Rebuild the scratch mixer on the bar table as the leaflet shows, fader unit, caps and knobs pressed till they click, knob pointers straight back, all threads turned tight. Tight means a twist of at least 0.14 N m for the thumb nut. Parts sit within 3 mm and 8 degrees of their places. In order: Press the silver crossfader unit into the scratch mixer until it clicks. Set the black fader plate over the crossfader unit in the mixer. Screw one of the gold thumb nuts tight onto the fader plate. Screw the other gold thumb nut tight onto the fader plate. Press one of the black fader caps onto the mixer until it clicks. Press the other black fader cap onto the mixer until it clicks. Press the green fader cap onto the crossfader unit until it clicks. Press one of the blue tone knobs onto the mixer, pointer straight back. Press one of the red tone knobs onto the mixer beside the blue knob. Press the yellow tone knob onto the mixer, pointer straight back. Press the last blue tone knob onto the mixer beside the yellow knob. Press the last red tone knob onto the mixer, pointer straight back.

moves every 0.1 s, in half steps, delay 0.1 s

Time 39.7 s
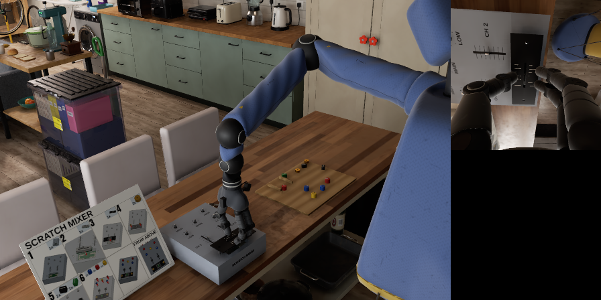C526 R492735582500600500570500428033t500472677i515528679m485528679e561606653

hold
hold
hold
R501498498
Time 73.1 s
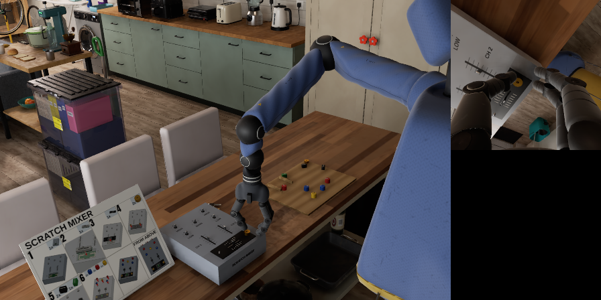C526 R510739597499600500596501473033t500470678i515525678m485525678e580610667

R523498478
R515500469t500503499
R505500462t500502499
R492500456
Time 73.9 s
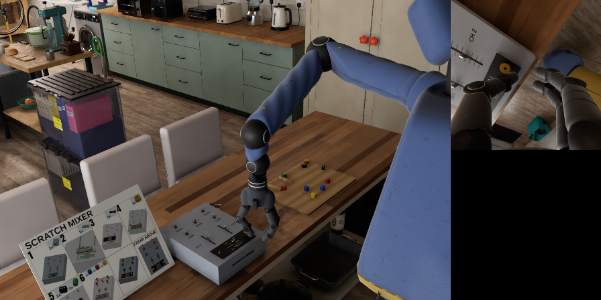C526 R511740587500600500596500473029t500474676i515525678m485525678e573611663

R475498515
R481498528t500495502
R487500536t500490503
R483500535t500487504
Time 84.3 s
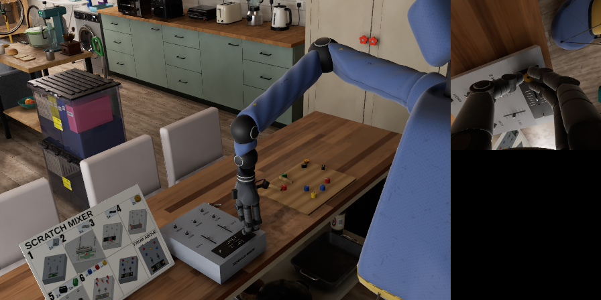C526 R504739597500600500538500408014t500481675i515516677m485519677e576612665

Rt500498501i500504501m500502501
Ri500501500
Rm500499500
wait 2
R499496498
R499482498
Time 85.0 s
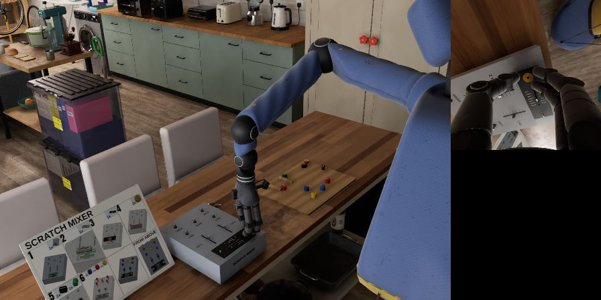C526 R504740597500600500538500408023t500476677i515522678m485522678e576612665

R501466496
R503454497498500506500
R504452499497500512500e547476524
R509456511492502521500e578474538
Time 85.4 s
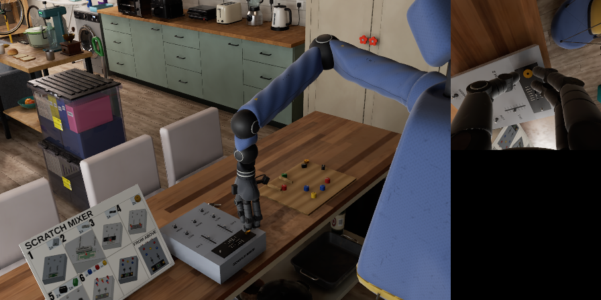C526 R503734597498600500538500408023t500476677i515522678m485522678e578609666

R516462524489502530500e618490554
R525474537488504534500e644518562
R531486549488506532500e658540559
R533492558491508531500e660546550
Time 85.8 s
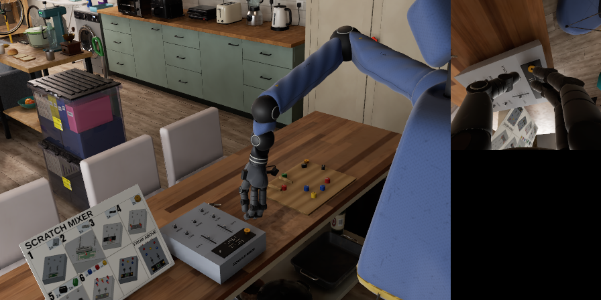C526 R506726602478597493536501407023t500476677i515522678m485522678e600606676

R536498563491508529500e662548538
R538500568493510529500e667554529
R540500570495510530500e672554518
R543498573497510530500
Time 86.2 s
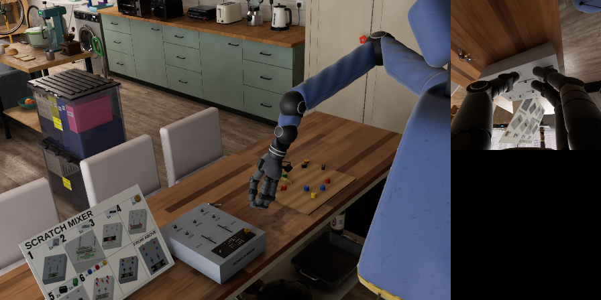C526 R513725616458590489530502405023t500476677i515522678m485522678e633615685

R545502574497510530500
R544498578499512531500
R545502580501512532500e660546473
R549502588502514534500e658540461
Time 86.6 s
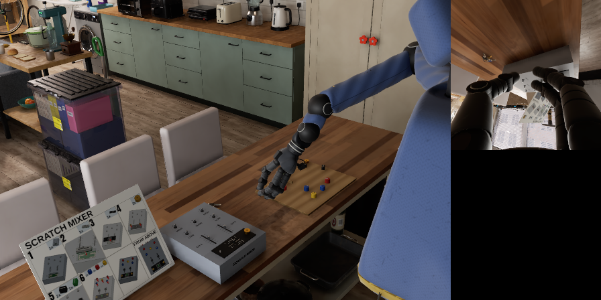C526 R522725633439579492521506402023t500476677i515522678m485522678e668626685

R555502596504516537500e656538453
R562502606505516531500e638530449
R565500617506518521500e614512455
R565500619507520512500e589502460
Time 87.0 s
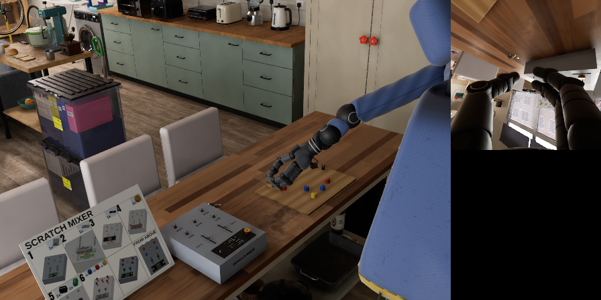C526 R534725657421562502506512401023t500476677i515522678m485522678e704632675

R563500619507520506500e573496465
R563498617506518502500
R563498619505518497500
R563496619502518488500
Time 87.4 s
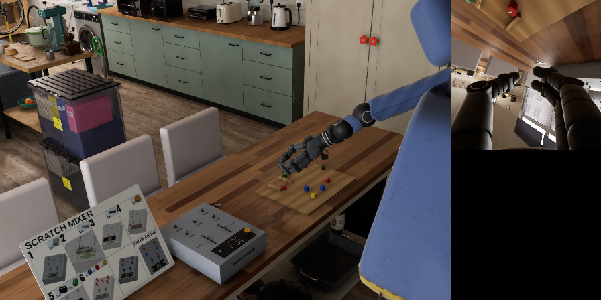C526 R546726681420558514494516401023t500476677i515522678m485522678e715632670

R561494618497518476500
R559500618491518466500e484474512
R556508619487518459500
R556518621484518456500
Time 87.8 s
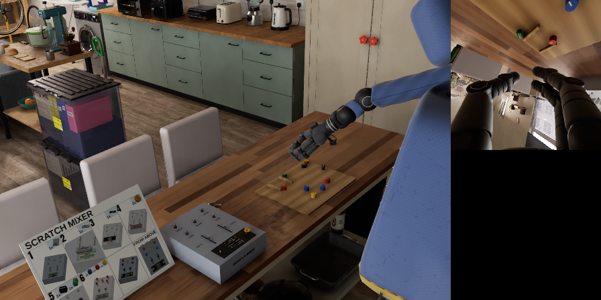C526 R560726708432570522484515403023t500476677i515522678m485522678e718628668

R556532621482518455500
R552540612480516454500
R544546599480514456500e374482550
R535548579481512459500
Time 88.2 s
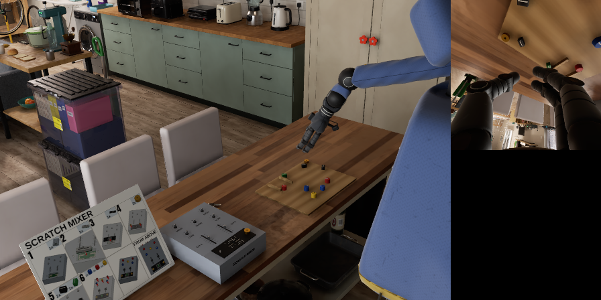C526 R573734735459590518476509403023t500476677i515522678m485522678e702625676

R524546559482510457500
R514546538483506459500
R503542518485504466500
R499538504488502471500
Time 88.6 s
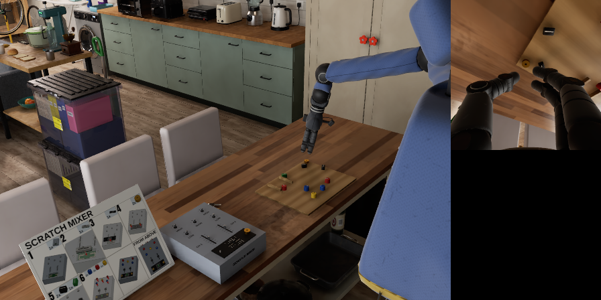C526 R580746750487599506472502404023t500476677i515522678m485522678e674623684

R497526497e412504509
R499516496498500491500
hold
R500502494
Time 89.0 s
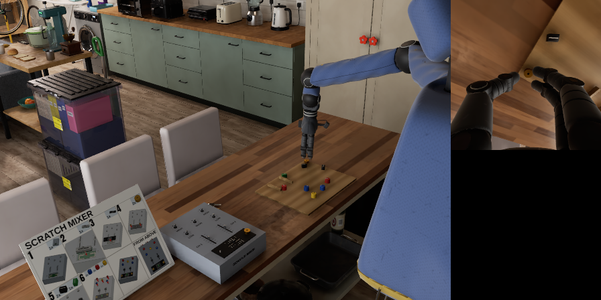C526 R580753751500600499471499404023t500476677i515522678m485522678e658624686

hold
hold
hold
hold
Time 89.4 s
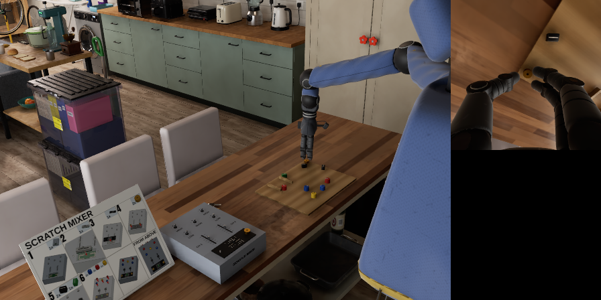C526 R580753750500600500471500404023t500476677i515522678m485522678e657624686

R501492496
hold
hold
hold
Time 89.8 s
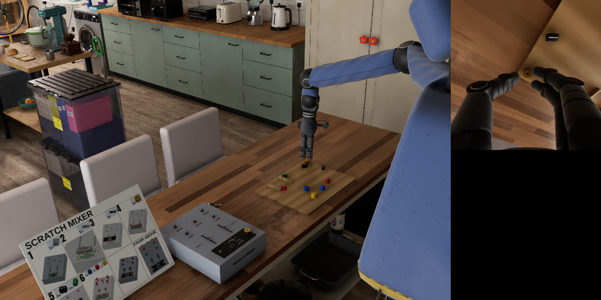C526 R580753750501600500471500404023t500476677i515522678m485522678e658624686

hold
R499500496
R499504496
R499506498501500502500
R499508498
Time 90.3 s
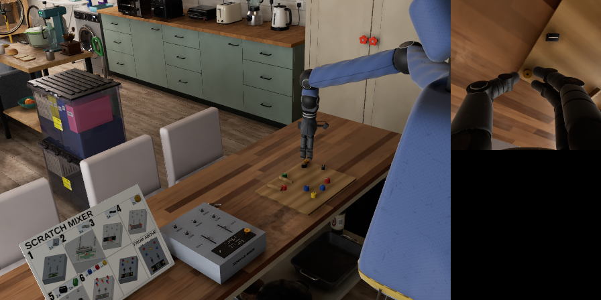C526 R580754750501600500471500404023t500476677i515522678m485522678e657624686

R499508496500502500500
R499508496
R499506496
R499504496
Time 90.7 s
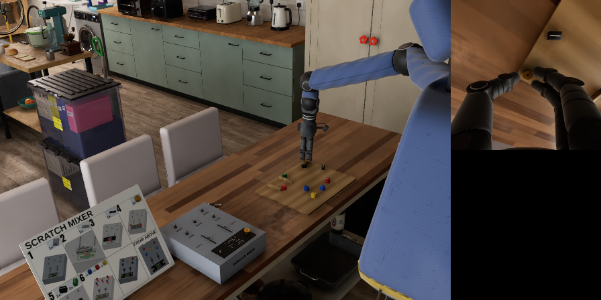C526 R580756750500600500470500404023t500476677i515522678m485522678e657626686

R499502496
R501504496
R501504498
R499504498
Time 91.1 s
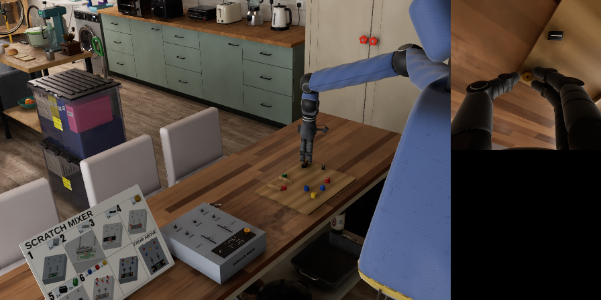C526 R580758750500600500470500404023t500476677i515522678m485522678e657627686

R499504496
R501504496
R501502496
R501496496i500499500
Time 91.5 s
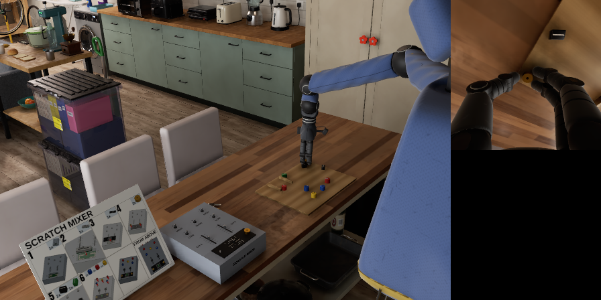C526 R580760750500600500470500404023t500476677i515522678m485522678e656628686

hold
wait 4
Rt500504500i500498500m500497500
R501496498t500506500i500495500m500495500
Rt500506500m500495500
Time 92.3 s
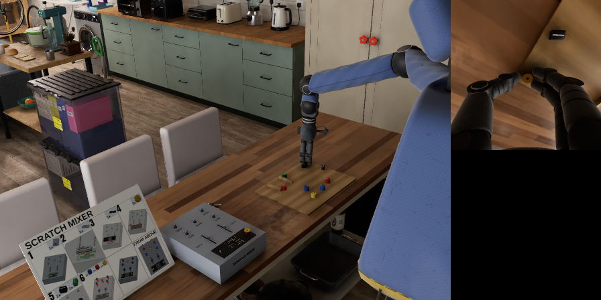C526 R580760750500600500470500404018t500479677i515520678m485520678e656628686

R501496496t500506500i500495500m500495500
Rt500501499i500495500m500499500
Ri500495500
Rt500505498i500498499m500497499
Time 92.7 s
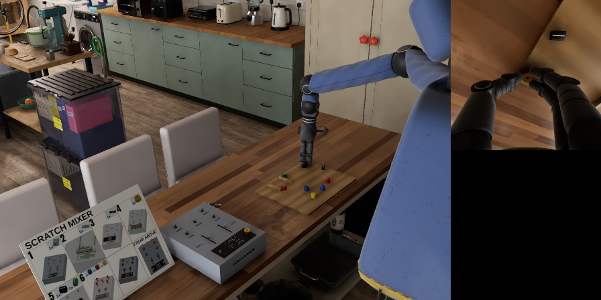C526 R580760750500600500470500404012t500481677i515515678m485517679e656628686

Rt500509497i500498498m500494498
Rt500513496i500495497m500491497
Rt500511496i500494497
Rt500507498i500495499m500493498
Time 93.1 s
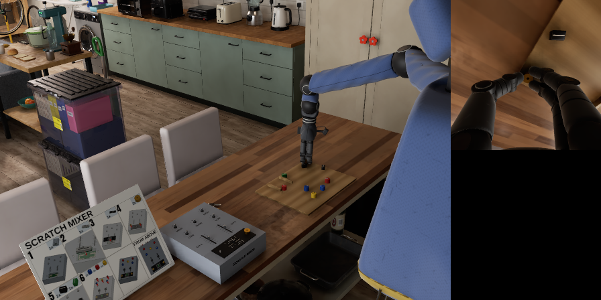C526 R580760750500600500470500404008t500485676i515515677m485517678e656628686

Rt500506498
hold
Ri500495498
hold
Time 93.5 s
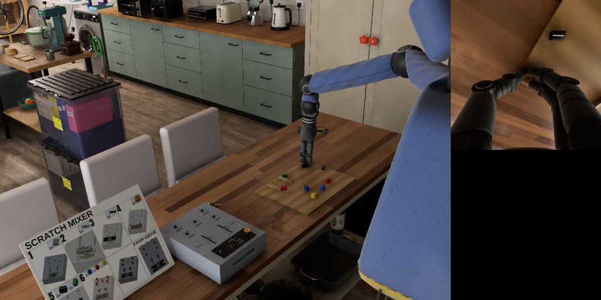C526 R580760750500600500470500404009t500484677i515515678m485516678e656628686

hold
R501494496
R501478496
R501456496
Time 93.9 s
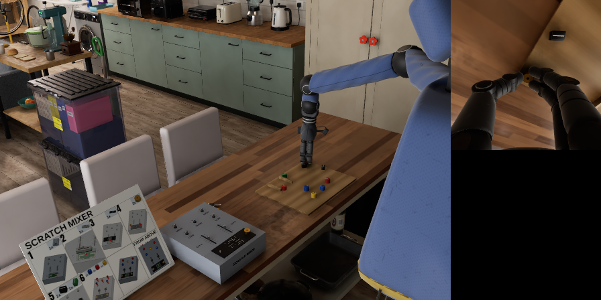C526 R580758750500600500470500404009t500484677i515515678m485516678e657627686

R499438496505500506500
R501430496509500513500
R505426489512496522500e591472487
R497422480518490532500t500507497m500493497e625476479
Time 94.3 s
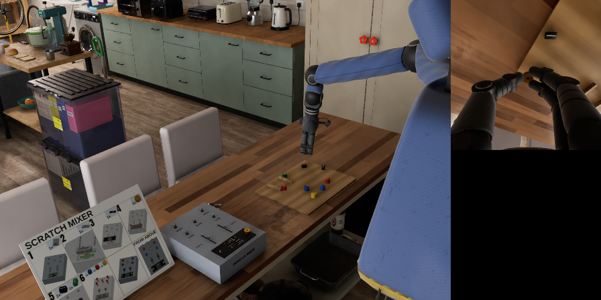C526 R580747750493600505471502404009t500484677i515515678m485516678e666623685

R485424458524480538500t500508497i500494498m500492497e637492466
R471428435530470540500t500509496m500491496
R457438408535458537500
R446452388537450536500m500492497
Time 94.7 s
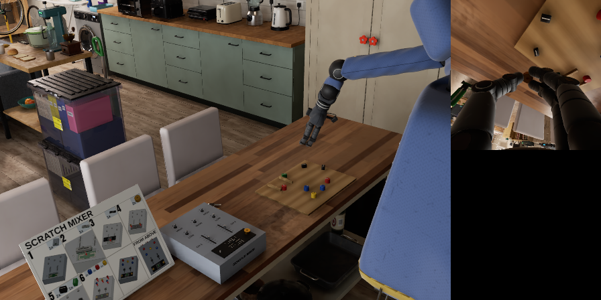C526 R575731740465592519486515402008t500484677i515514678m485516678e695619679

R436468379542446535500i500494497
R435486376544444534500e569526464
R435496376545446532500e547522474
R435500374545448530500e528524483
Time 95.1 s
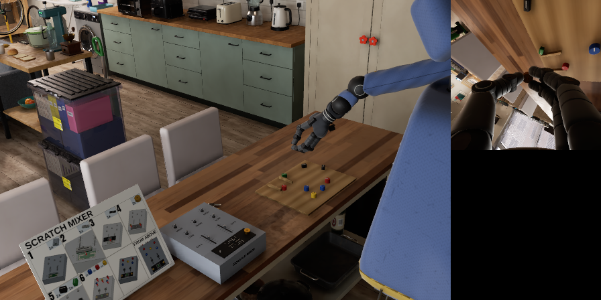C526 R559725711433570524521549415008t500484676i515514677m485516678e716624670

R435502374543450523500e503524497
R435502376538452511500e478518510
R430500377535452502500e463512520
R429500374535452496500e448508526
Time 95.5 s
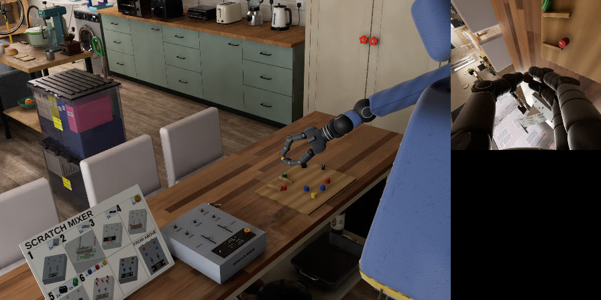C526 R544725685420558515542572444008t500484676i515514677m485516678e712628672

R428500376535452496500e437506529
R430498377535452496500e433504530
R432498378532452497500e426502530
R432498378532452499500e422506529
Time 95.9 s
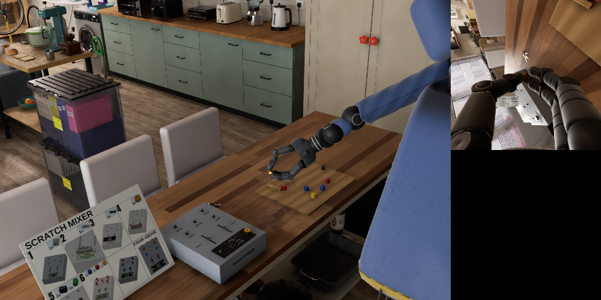C526 R531725661419558502557579478008t500484676i515514677m485516678e700628676

R430496379532452499500e408502529
R430496379532452497500t500508497i500494498e400498529
R432496379532452491500t500507498i500495499e384494526
R433496382533452481500e370506522
